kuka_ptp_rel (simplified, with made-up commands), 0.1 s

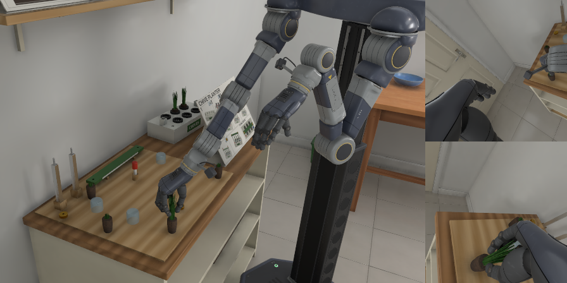R joints -2 39 -45 45 -6 -54 61, 617 -56 92, 0 0 -100, 97 -23 0, 15, tips 15 31 125, 24 59 126, 6 61 125, -10 40 66, -21 39 59. L joints -13 26 1 126 -8 -116 6, 428 146 384, 0 0 -100, -100 0 0, 96, tips 15 12 123, 21 -106 124, 4 -106 125, -13 -107 122, -28 -104 102. Torso joints 834. Base. Camera 1129 804 835, -54 -71 -45, -81 58 5

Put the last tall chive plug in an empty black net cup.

R: GRIP(0.0)
R: SET_thumb({thumb_x -0.1, thumb_y -4.1, thumb_z -0.9})
R: SET_index({index_x 0.2, index_y 3.7, index_z -0.8})
R: SET_middle({middle_x 0.0, middle_y -1.5, middle_z 0.0})
